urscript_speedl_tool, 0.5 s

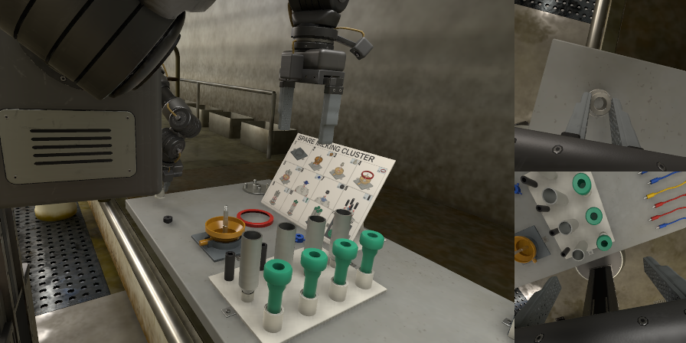R 82 80 532, 0 100 0, 44 0 -90, 110. L -309 406 1073, -26 88 39, 83 -1 56, 25. Base. Camera 460, 2 29 96, 100 -7 0

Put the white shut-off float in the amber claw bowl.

speedl(in_tool([0.000, 0.000, 0.000, 0.00, 0.00, 0.00]), a=5) # right
rq_move(0) # right
speedl(in_tool([-0.139, 0.096, -0.166, 0.00, 0.00, 0.00]), a=5) # left
rq_move(217) # left
set_base([0.000, 0.000, 0.000])
